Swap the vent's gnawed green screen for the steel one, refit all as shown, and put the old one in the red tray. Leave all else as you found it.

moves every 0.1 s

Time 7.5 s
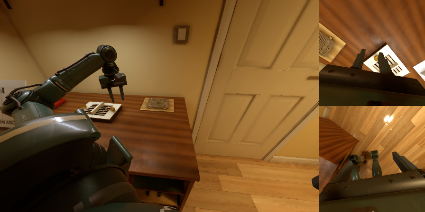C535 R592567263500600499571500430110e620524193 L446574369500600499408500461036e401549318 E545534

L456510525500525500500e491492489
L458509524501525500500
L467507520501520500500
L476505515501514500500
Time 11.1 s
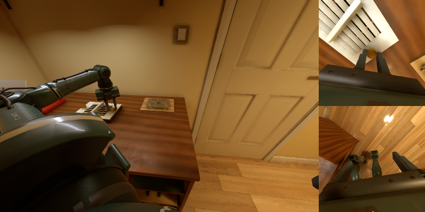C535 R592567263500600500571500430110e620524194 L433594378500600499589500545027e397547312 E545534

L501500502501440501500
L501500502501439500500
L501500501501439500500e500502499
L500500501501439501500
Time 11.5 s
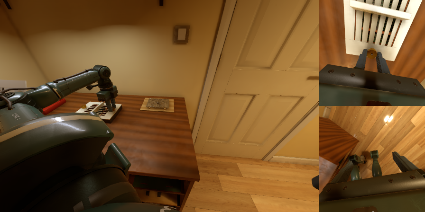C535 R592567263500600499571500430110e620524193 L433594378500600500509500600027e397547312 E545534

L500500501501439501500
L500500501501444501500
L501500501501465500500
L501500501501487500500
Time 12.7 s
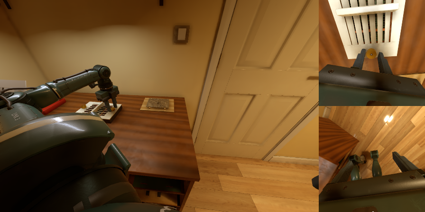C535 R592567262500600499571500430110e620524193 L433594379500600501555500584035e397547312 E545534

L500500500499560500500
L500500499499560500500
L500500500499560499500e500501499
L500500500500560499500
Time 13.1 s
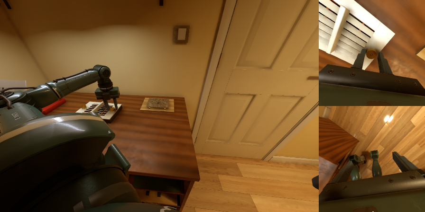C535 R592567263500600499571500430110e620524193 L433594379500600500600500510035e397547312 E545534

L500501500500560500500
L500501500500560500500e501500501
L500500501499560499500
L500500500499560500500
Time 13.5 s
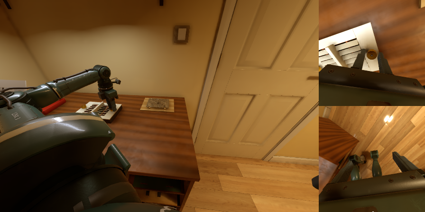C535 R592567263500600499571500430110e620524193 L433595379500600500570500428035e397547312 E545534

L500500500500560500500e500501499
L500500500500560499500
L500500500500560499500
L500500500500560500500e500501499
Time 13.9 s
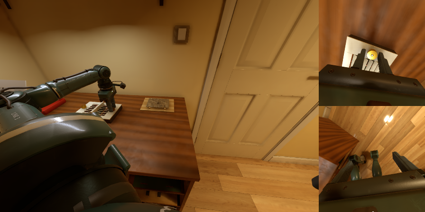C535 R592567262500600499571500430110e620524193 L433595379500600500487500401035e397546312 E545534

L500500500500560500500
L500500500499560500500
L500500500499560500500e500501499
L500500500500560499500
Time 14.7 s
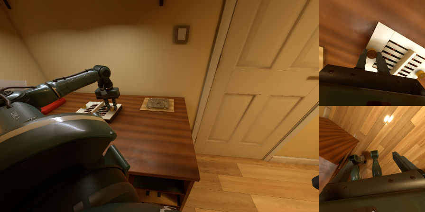C535 R592567263500600499571500430110e620524193 L433594379500600500400500493026e397546312 E545534

L501500500500445500500
L501500500500440500500
L501500500501439501496
L501500500501439501500e501501501
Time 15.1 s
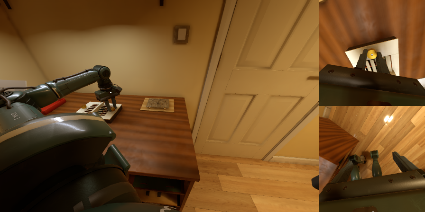C535 R592567263500600499571500430110e620524193 L432595378500600500449500414025e397546312 E545534

L501500501500440500500
L502500501500440500500
L502500501501439500500e501502501
L502500501501439500500
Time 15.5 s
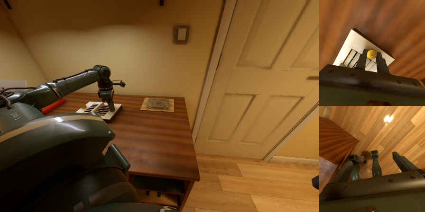C535 R592567263500600499571500430110e620524193 L432594378500600500536500407025e397547312 E545534

L502500501501440500500
L502500501501440501500
L501500501501440501500e501502500
L501500502501440500500
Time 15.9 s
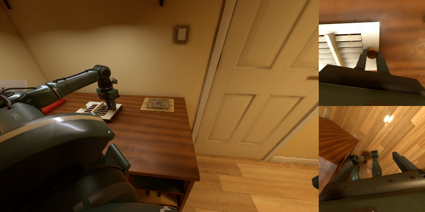C535 R592567263500600499571500430110e620524193 L432594378500600499595500469025e397547312 E545534

L501500502501439500500
L501500502501440501500
L501500502501440501500e500502499
L501500502501440501500
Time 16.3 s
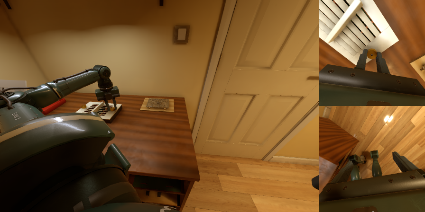C535 R592567263500600499571500430110e620524193 L433594378500600499584500555025e397547312 E545534

L501500502501439501500
L501500501501439501500e501501501
L501500501501440501500
L500500501501440501500
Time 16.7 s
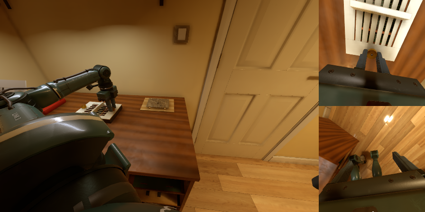C535 R592567263500600499571500430110e620524193 L433594378500600499520501598025e398547312 E545534

L500500501501440501500e500502499
L500500501501444501500
L501500501501465500500
L501500501501487500500
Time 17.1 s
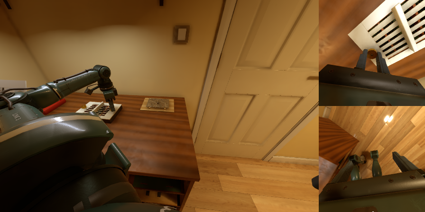C535 R592567263500600499571500430110e620524193 L433594378500600499447501585025e398547312 E545534

hold
hold
L500500501501525500510
L500500501500550500500
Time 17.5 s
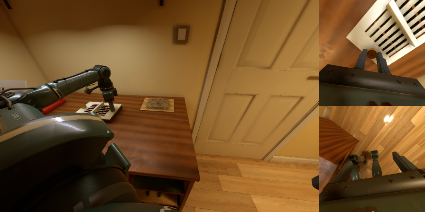C535 R592567263500600499571500430110e620524193 L433594379500600500469500595032e397547312 E545534

L500500500500560500500e500502499
L500500500500560499500
L500500500500560499500
L500500500500560500500
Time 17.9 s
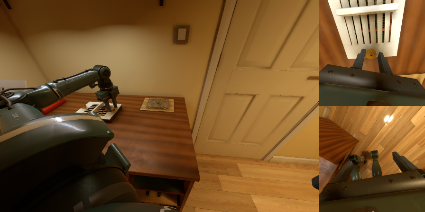C535 R592567263500600499571500430110e620524193 L433594379500600500545500589035e397547312 E545534

L500500499499560500500e501501501
L500501500499560500500
L500501500500560499500
L500500500500560499500
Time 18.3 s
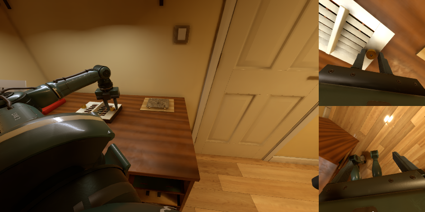C535 R592567262500600499571500430110e620524193 L433595378500600500600500510035e397547312 E545534

L500500500499560500500e501501501
L500500501500560500500
L500500500500560500500
L500500499499560500500e500500499
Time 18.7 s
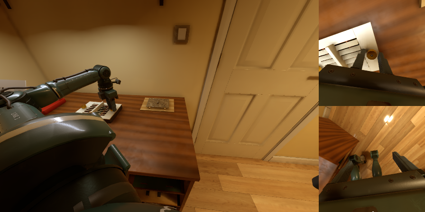C535 R592567263500600499571500430110e620524193 L433594378500600500570500428035e397546312 E545534

L500500500499560499500
L500500501500560499500
L500500500500560500500e500501499
L500500500500560500500
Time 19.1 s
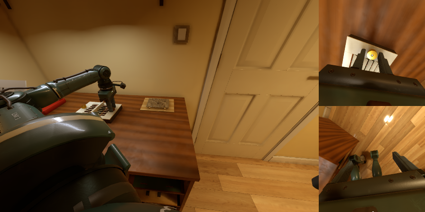C535 R592567263500600499571500430110e620524193 L433594379500600500487500401035e397547312 E545534

L500500500500560500500
L500500500499560500500e500501499
L500500500499560499500
L500500500499560499500
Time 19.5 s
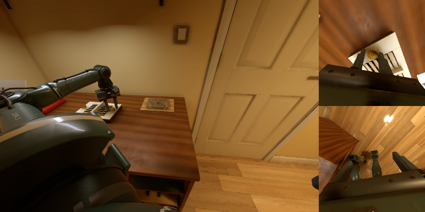C535 R592567262500600499571500430110e620524193 L433595379500600500414500448035e397547312 E545534

L500500500500560500500
L500500500500551499487e500502499
L500500500500510500500
L500500500501466500500
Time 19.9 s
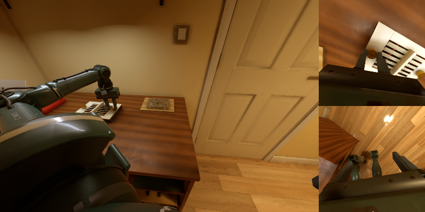C535 R592567262500600499571500430110e620524193 L433594379500600500401500485027e397547312 E545534

L501500500501445500500
L501500500500440500500e501502500
L501500500500439500493
L502500500500439501504
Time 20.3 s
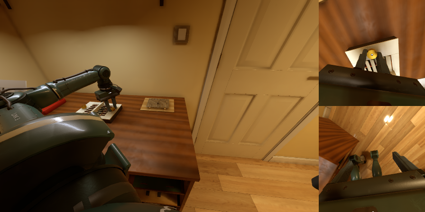C535 R592567263500600499571500430110e620524193 L432595378500600500439500420027e397547312 E545534

L502500500500439501500
L502500500500440500500e501502501
L502500501501440500500
L502500501501440500500
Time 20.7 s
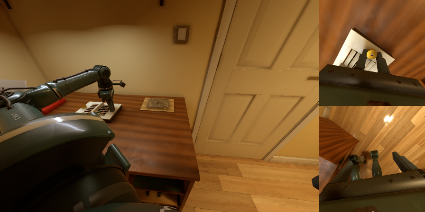C535 R592567262500600499571500430110e620524193 L432594378499600500524500403027e397547312 E545534

L502500501501439500500
L502500502501440500500e501502500
L502500502501440500500
L502500502501440501500
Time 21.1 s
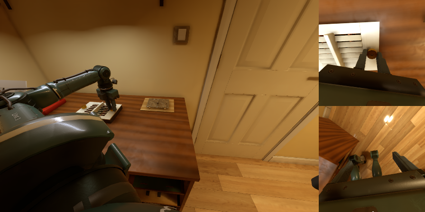C535 R592567263500600499571500430110e620524194 L433595378500600499595500469027e397547312 E545534

L501500502501439501500e500500500
L501500502502439501500
L501499502502439501500e500503499
L501499502501440501500
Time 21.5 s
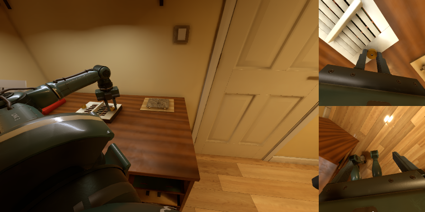C535 R592567263500600499571500430110e620524193 L433595378500600500584500555027e397547312 E545534

L501499502501439501500
L501499502501439501500
L500499502501440501500e501502501
L500499501501440500500
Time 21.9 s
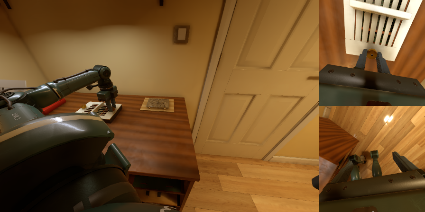C535 R592567262500600499571500430110e620524193 L433594378500600500510500600027e397547312 E545534

L500499501501439500500
L500499501501443501500
L500499501501465501500
hold
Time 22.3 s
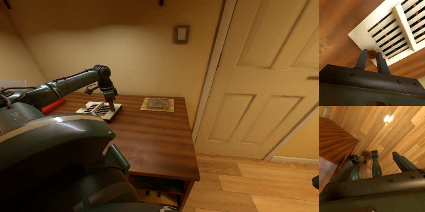C535 R592567263500600499571500430110e620524193 L433594378500600500447500585027e397546312 E545534

L500500501500498500500
hold
hold
L500500500500525500510e501505500
L500500500500550500508
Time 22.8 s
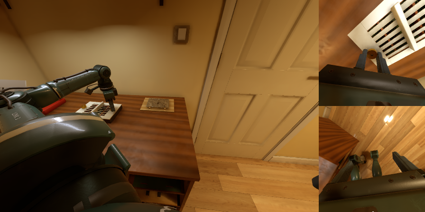C535 R592567263500600499571500430110e620524193 L433594378500600500459500591027e397547312 E545534

L500500501500560499500
L500499501500560499500
L500499501500560499500
L500499501500561499500e501502501
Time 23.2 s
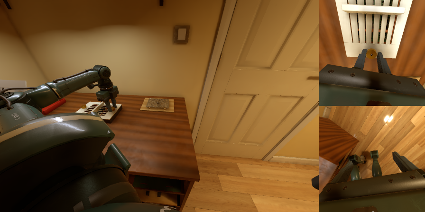C535 R592567262500600499571500430110e620524193 L433594379500600500545500590035e397547312 E545534

L500501500499561500500
L500501500499560500500
L500500500499560500500
L500500499500560499500e500501499
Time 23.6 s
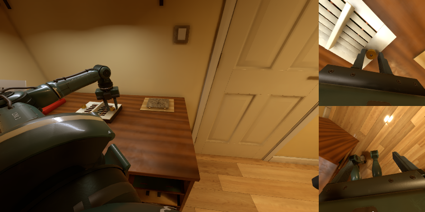C535 R592567262500600499571500430110e620524193 L433594379500600500598500520035e397546312 E545534

L500500500500560499500
L499500500500559500500
L500500500500560500500e501502501
L500500500499560500500
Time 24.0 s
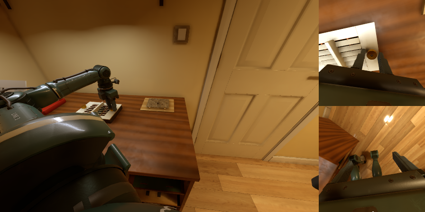C535 R592567263500600499571500430110e620524193 L433594379500600500577500436035e397547312 E545534

L500500500499560500500
L500500499500560499500
L500500499500560499500
L500500500500560500500e501501501
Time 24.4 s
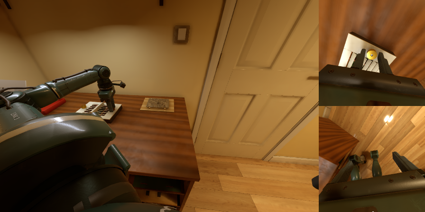C535 R592567263500600499571500430110e620524193 L433594378500600500498500400035e397546312 E545534

L500500501500560500500
L500500500500560500500
L500500500499560500500e501502500
L500500500499560500500
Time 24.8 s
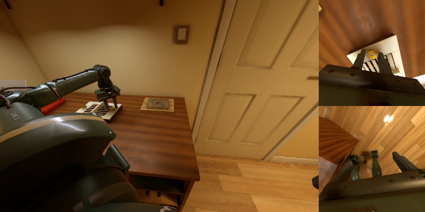C535 R592567263500600499571500430110e620524193 L433594378500600500428500430035e397547312 E545534

L500500500500560499500
L500500499500552499487
L500500500500510500500
L500500501500465500500e501501501
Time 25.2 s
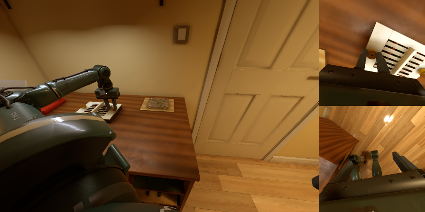C535 R592567263500600499571500430110e620524193 L433594378500600500400500499027e397546312 E545534

L500500501500444500500
L500500500500441501500
L501500500501440501496e501503500
L501500500501440501500
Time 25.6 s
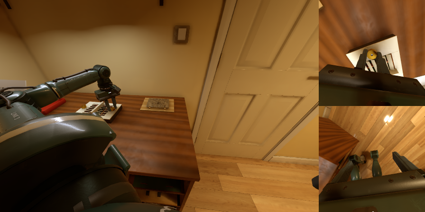C535 R592567263500600499571500430110e620524193 L433594378500600500431500427025e397547312 E545534

L501500500500440500500
L501500500500440500500
L501500501500440500500e501501501
L501500501501441501500
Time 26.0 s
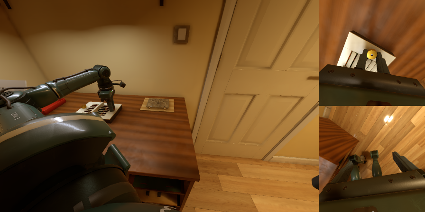C535 R592567263500600499571500430110e620524193 L433594378500600500525500403025e397547312 E545534

L501500501501440501500
L501500501501440500500e500502499
L501500501501440500500
L501500501501440501500
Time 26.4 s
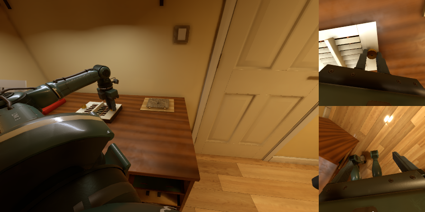C535 R592567263500600499571500430110e620524193 L433594378500600500591500459025e397547312 E545534

L501500501501440501500
L500500501501440501500e500502499
L500499501501440500500
L500499501501440500500
